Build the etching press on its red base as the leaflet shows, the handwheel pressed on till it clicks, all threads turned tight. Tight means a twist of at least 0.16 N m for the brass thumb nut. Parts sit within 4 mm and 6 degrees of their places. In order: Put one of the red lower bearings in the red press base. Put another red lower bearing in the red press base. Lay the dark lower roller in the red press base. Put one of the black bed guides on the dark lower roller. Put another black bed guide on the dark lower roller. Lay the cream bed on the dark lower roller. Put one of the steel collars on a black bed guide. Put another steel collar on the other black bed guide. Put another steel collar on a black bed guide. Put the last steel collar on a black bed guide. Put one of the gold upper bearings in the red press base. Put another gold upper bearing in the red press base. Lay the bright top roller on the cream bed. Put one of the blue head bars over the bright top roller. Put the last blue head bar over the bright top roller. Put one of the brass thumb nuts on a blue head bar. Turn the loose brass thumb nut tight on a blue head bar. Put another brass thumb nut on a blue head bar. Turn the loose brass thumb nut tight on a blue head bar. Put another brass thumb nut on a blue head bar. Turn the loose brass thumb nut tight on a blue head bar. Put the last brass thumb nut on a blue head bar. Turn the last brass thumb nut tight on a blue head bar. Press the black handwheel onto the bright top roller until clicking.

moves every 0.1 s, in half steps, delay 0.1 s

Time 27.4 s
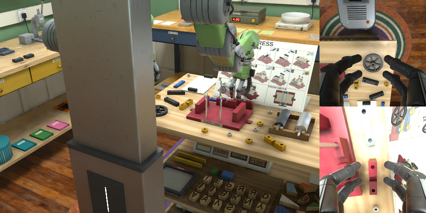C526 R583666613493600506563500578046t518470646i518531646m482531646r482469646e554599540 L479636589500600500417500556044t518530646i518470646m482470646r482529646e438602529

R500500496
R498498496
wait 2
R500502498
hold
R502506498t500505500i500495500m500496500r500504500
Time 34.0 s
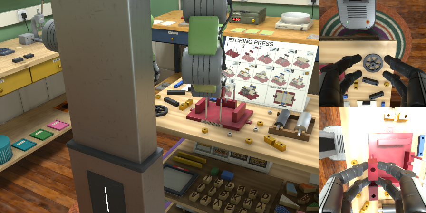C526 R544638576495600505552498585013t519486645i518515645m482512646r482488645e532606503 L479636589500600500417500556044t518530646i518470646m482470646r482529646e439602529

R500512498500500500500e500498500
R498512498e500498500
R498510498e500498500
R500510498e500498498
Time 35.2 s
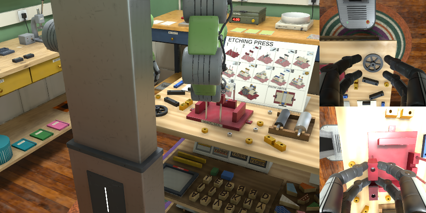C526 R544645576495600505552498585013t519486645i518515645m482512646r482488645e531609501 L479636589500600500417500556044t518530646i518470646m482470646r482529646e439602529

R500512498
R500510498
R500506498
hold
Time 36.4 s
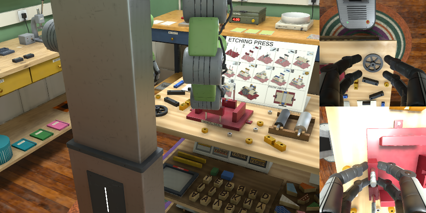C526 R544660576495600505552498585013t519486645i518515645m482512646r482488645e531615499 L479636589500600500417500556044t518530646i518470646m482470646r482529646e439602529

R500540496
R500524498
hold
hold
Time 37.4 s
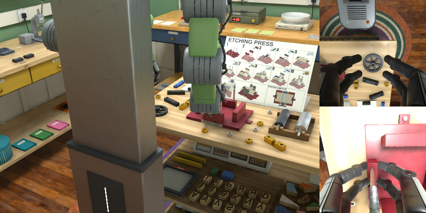C526 R544668576496600505552498585016t518484646i518516646m482512646r482488645e530617498 L479636589500600500417500556044t518530646i518470646m482470646r482529646e439602529

Rt500498499i500502499m500504500r500496500
Rt500493500i500507500m500512501r500489501
R498502498t500493501m500513501r500488501
Rt500498501i500502501m500509501r500493501
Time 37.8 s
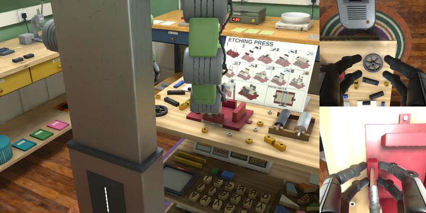C526 R544668576495600505552498585023t518480645i518520646m482517646r482483645e530617498 L479636589500600500417500556044t518530646i518470646m482470646r482529646e439602529

R500498498t500495501i500505501m500507500r500494501
R500494498t500490500i500510500m500509500r500491500
R506480496500496500500t500485500i500515500m500513500r500486500
R517462491500488500500t500487500i500514500m500512500r500487500
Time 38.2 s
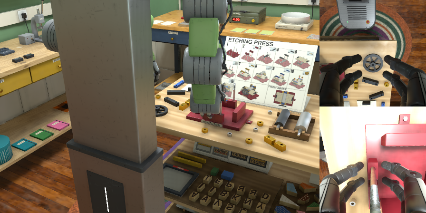C526 R544667576495600505552498585039t518472647i518527647m482529647r482473647e530617498 L479636589500600500417500556044t518530646i518470646m482470646r482529646e439602529

R547456479500470498500
R580462464498450498500i500504500
R601468457498438498500
R609470454498432496500
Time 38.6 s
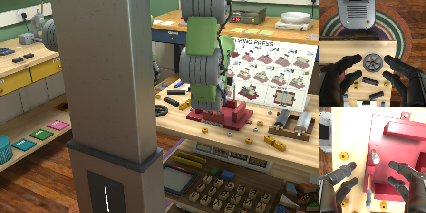C526 R554658571495600504532498595064t518460647i518540647m482540647r482460647e532614498 L479636589500600500417500556044t518530646i518470646m482470646r482529646e439602529

R609470452498430496500
R609470452498430496500
R613474458498428494500
R616482467500426494500
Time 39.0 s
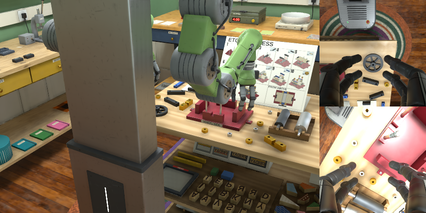C526 R574652562495600502488498599065t518460647i518540647m482540647r482460647e537607499 L479636589500600500417500556044t518530646i518470646m482470646r482529646e439602529

R617500487500426494500e554462532 Le500498500
R617520510500426494500
R608538522502434494500
R594550527502442496500
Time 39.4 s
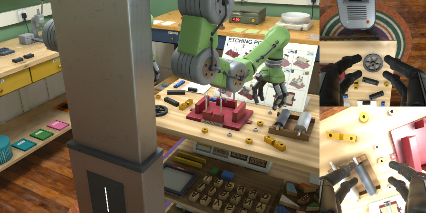C526 R602651558497600499432499574065t518460647i518540647m482540647r482460647e549600506 L479636589500600500417500556044t518530646i518470646m482470646r482529646e439602529

R564552521502460496500
R531550512502480496500
R508536501
R500514500
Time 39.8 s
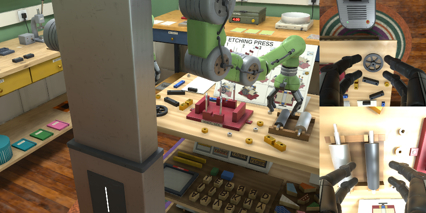C526 R617662562498600499413499550065t518460647i518540647m482540647r482460647e559599512 L479636589500600500417500556044t518530646i518470646m482470646r482529646e438602529

R498502500502500498500
hold
hold
hold
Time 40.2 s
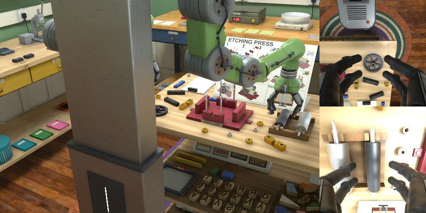C526 R617663562499600500413500550065t518460647i518540647m482540647r482460647e559600512 L479636589500600500417500556044t518530646i518470646m482470646r482529646e438602529

hold
R500502500
hold
hold
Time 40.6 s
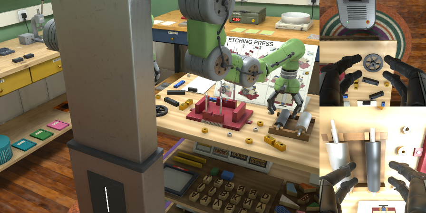C526 R617664563499600500413500550065t518460647i518540647m482540647r482460647e559600512 L479636589500600500417500556044t518530646i518470646m482470646r482529646e439602529

R496506500t500501500i500499500m500499500r500501500
R496512500502500498500t500505500i500495500m500495500r500505500
R496520500
R496526498t500505500i500495500m500495500r500505500
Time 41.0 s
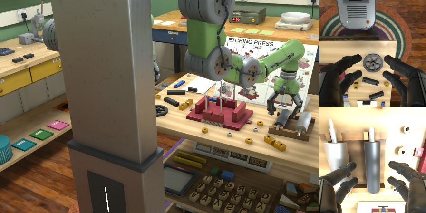C526 R617665563500600500413500550062t518461647i518539647m482539647r482461647e559601512 L479636589500600500417500556044t518530646i518470646m482470646r482529646e439602529

R498526498t500505500i500495500m500495500r500505500
R498522500t500505500i500495500m500495500r500505500
R498516500t500505500i500495500m500495500r500505500
R498510498t500505500i500495500m500495500r500505500
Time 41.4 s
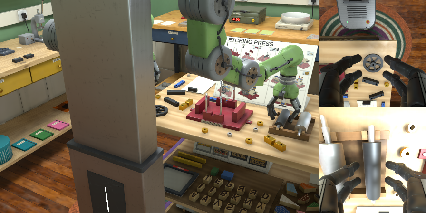C526 R617670563500600500413500550049t518468647i518533647m482533647r482467647e559602512 L479636589500600500417500556044t518530646i518470646m482470646r482529646e439602529

Rt500505500i500495500m500495500r500505500
Rt500505500i500495500m500495500r500505500
Rt500505500i500495500m500495500r500505500
Rt500505500i500495500m500495500r500505500
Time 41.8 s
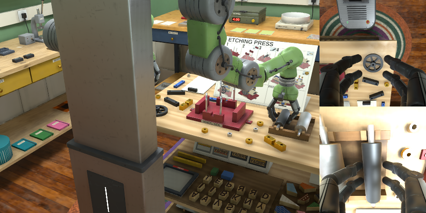C526 R617671563500600500413500550037t518474647i518527647m482527647r482473647e559603512 L479636589500600500417500556044t518530646i518470646m482470646r482529646e439602529

Rt500500499i500495500m500495500r500505500
Rt500507498i500491498m500491498r500509498
Rt500521492i500472488m500472488r500528488
Rt500533484i500457475m500457475r500543475
Rt500535481i500453471m500453471r500547470
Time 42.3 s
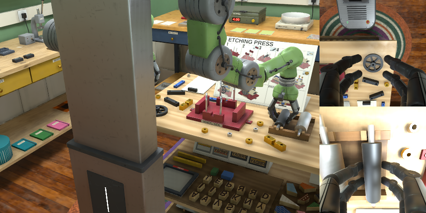C526 R617671563500600500413500550030t518477646i518523647m482523647r482477647e559603512 L479636589500600500417500556044t518530646i518470646m482470646r482529646e439602529

Ri500454472m500454472r500546472
Rt500534482
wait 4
R498496498
hold
hold
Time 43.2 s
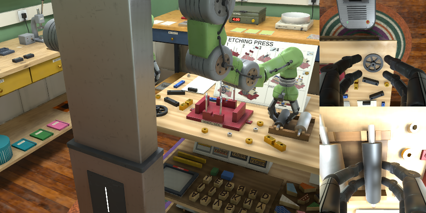C526 R617671563500600500413500550029t518478646i518522646m482522646r482478646e559603512 L479636589500600500417500556044t518530646i518470646m482470646r482529646e438602529

hold
R498492500
R496484500500498500500
R496462502
R490440505500500498500
R469428514
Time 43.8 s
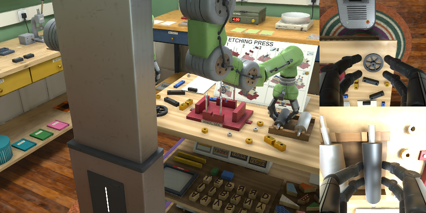C526 R617669563500600500413500549029t518478646i518523646m482522646r482478646e558602512 L479636589500600500417500556044t518530646i518470646m482470646r482529646e438602529

R442422524500502500500
R422428534
R411442539
R407452539500502500500
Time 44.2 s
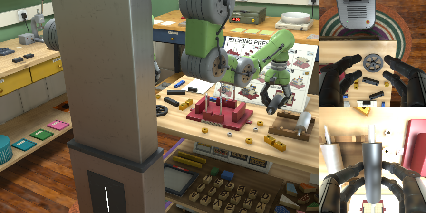C526 R606654567501600500413500550029t518478646i518522646m482522646r482478646e553600511 L479636589500600500417500556044t518530646i518470646m482470646r482529646e438602529

R407450541
R407450541
R409452539500502502500
R407452539
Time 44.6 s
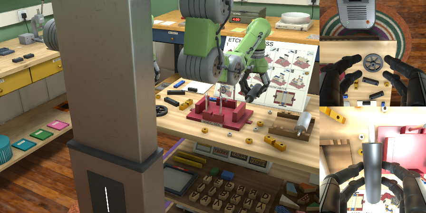C526 R587645576501600500414501550029t518478646i518522646m482522646r482478646e545598512 L479636589500600500417500556044t518530646i518470646m482470646r482529646e438602529

R407452541
R403464541502502500500
R407482539
R434520525e483504511
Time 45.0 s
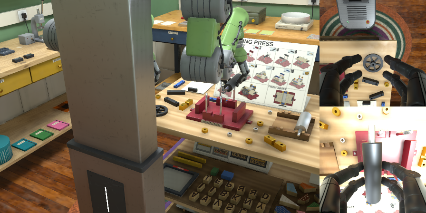C526 R567637585501600500414501552029t518478646i518522646m482522646r482478646e539595516 L479636589500600500417500556044t518530646i518470646m482470646r482529646e438602529

R465556513500500502500e490520503
R488578503e496530496
R498578500
R502564498
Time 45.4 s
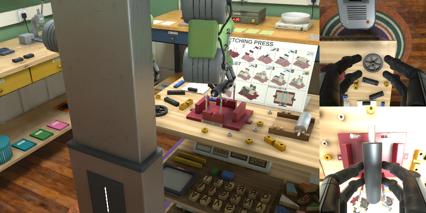C526 R558648589501600499415501552029t518478646i518523646m482522646r482478646e537600517 L479636589500600500417500556044t518530646i518470646m482470646r482529646e438602529

R500544496
R500520498
hold
hold
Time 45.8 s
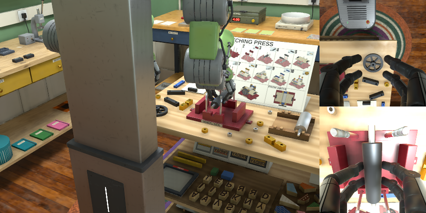C526 R558659589500600499415501552029t518478646i518523646m482522646r482478646e536605516 L479636589500600500417500556044t518530646i518470646m482470646r482529646e438602529

hold
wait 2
R500496498
R500496496
Rt500533483i500454471m500454471
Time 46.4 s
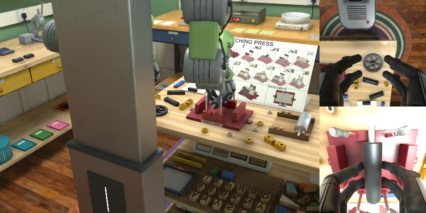C526 R558659589500600500415500552029t518478646i518523646m482522646r482478646e536605516 L479636589500600500417500556044t518530646i518470646m482470646r482529646e439602529

hold
hold
R500496500
R502496500
R502498498
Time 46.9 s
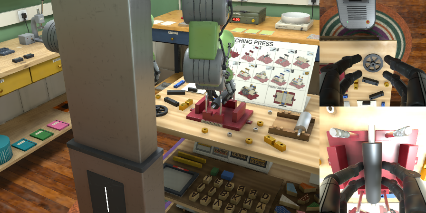C526 R558660589500600500415500552029t518478646i518522646m482522646r482478646e536605516 L479636589500600500417500556044t518530646i518470646m482470646r482529646e438602529

R500502498
R498504498
R498504498
R498504498
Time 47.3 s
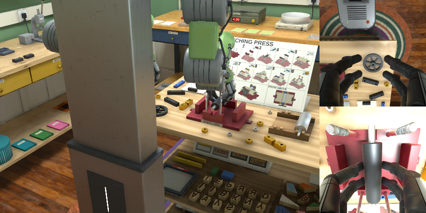C526 R558661589500600500415500552029t518478646i518522646m482522646r482478646e536605516 L479636589500600500417500556044t518530646i518470646m482470646r482529646e438602529

R500504498
R500506498
R500506498
R498506498
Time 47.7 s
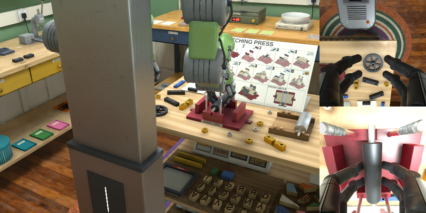C526 R558663589500600500415500552029t518478646i518522646m482522646r482478646e536606515 L479636589500600500417500556044t518530646i518470646m482470646r482529646e438602529

R498504498
R498504498
R500504498
R500506498
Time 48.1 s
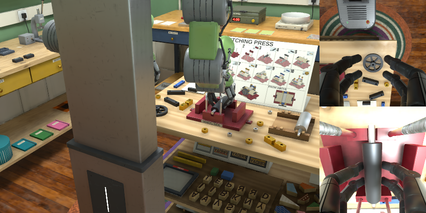C526 R558666589500600500415500552029t518478646i518522646m482522646r482478646e536607515 L479636589500600500417500556044t518530646i518470646m482470646r482529646e439602529

R500506498
R498504498
hold
hold
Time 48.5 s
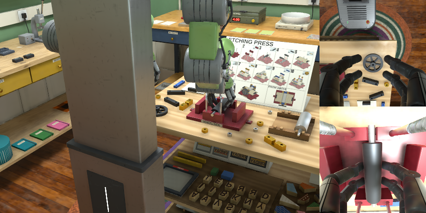C526 R558668589500600500415500552029t518478646i518522646m482522646r482478646e536608515 L479636589500600500417500556044t518530646i518470646m482470646r482529646e438602529

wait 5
R498502498t500518494i500473489m500474489r500526490
Rt500499500i500499500m500499500r500501500
R498500496i500501500m500501500r500499500
Rt500499500i500501500m500501500r500499500
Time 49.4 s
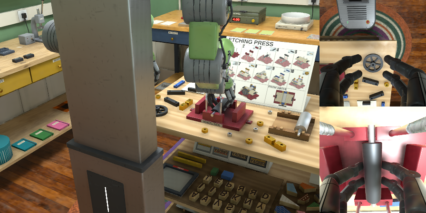C526 R558668589500600500415500552031t518477646i518523646m482523646r482477646e536608515 L479636589500600500417500556044t518530646i518470646m482470646r482529646e439602529

Rt500499500i500501500m500501500r500499500
Rt500498500i500502500m500502500
R500502496500502500500t500493500i500507500m500507500r500493500
R500502498r500492500
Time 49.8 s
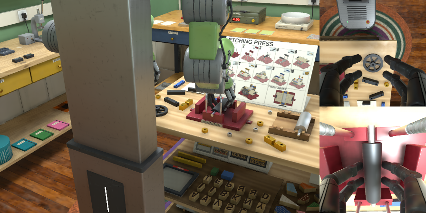C526 R558668589500600500415500552036t518474646i518525647m482525646r482474647e536608515 L479636589500600500417500556044t518530646i518470646m482470646r482529646e439602529

Rt500496500r500495500
Lt500501500i500499500m500499500r500501500
R500500498
R500494498 Lt500501500
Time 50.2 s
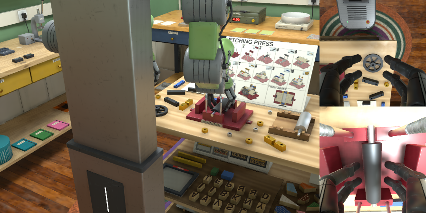C526 R558668589500600500415500553048t518468646i518532647m482532646r482468647e536608515 L479636589500600500417500556044t518530646i518470646m482470646r482530646e439602529

R500472496 Lr500501500
R499446490
R501418480
R502402466500498500500
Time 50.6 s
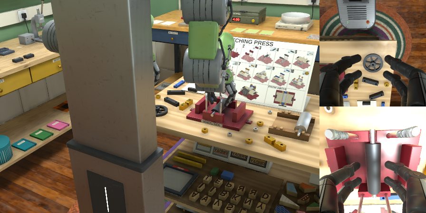C526 R558659588500600500415500553048t518468646i518532647m482532646r482468647e536606515 L479636589500600500417500556045t518531646i518469646m482469646r482531646e439602529

R504404440
R504418413
R506444393498498500500
R507468381e475472408
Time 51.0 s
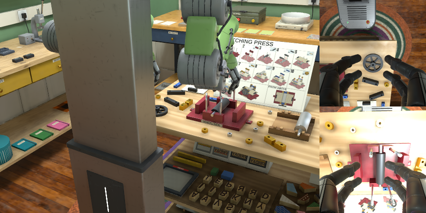C526 R559640574501600502414500552048t518468646i518532647m482532646r482468647e534600505 L479636589500600500417500556045t518531646i518469646m482469646r482531646e439602529

R507482379496498502500e471478408
R508486385e468490418
R505492409496498500500e472496440
R503496438
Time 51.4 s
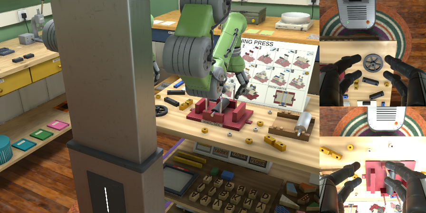C526 R560635551500600502414499551048t518468646i518532647m482532646r482468647e528597485 L479636589500600500417500556045t518531646i518469646m482469646r482531646e439602529

R502500466
hold
hold
hold
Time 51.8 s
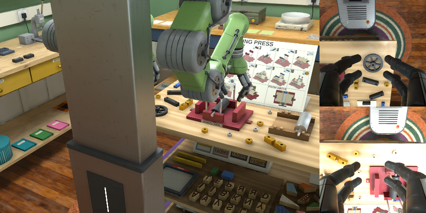C526 R560634543500600501414500550048t518468646i518532647m482532646r482468647e524597479 L479636589500600500417500556045t518531646i518469646m482469646r482531646e439602529

hold
hold
L498502496
L498502494
L498502494
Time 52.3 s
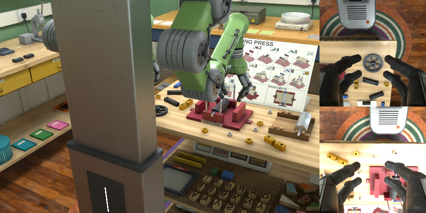C526 R560634543500600500413500550048t518468646i518532647m482532646r482468647e524597479 L479636589500600500417500556045t518531646i518469646m482469646r482531646e438602529

hold
hold
hold
B500499496
B500495483
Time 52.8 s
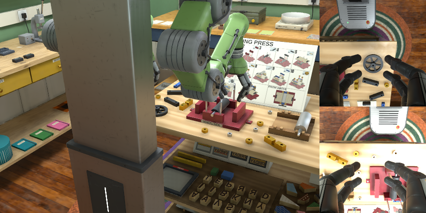C526 R560634543500600500413500550048t518468646i518532647m482532646r482468647e524597479 L478636588500600500417500556045t518531646i518469646m482469646r482531646e438602529

B500489465
B501484450
B501482443
B500482445
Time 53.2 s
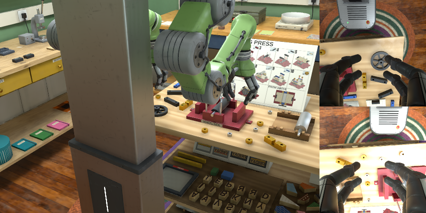C526 R567634533500600500419501558048t518468646i518532647m482532646r482468647e526597473 L490636586501600500422501563045t518531646i518469646m482469646r482531646e445602530

B500485454
B500491470
B501496486
B502496485
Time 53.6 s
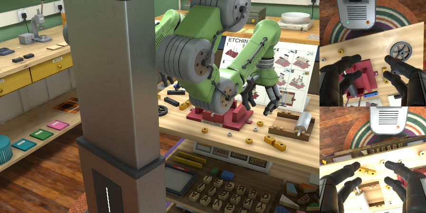C526 R579635515499600500427499569048t518468646i518532647m482532646r482468647e528597462 L510636578500600500432499573045t518531646i518469646m482469646r482531646e456602530

B503492470
B504487456
B505485452
B504487459
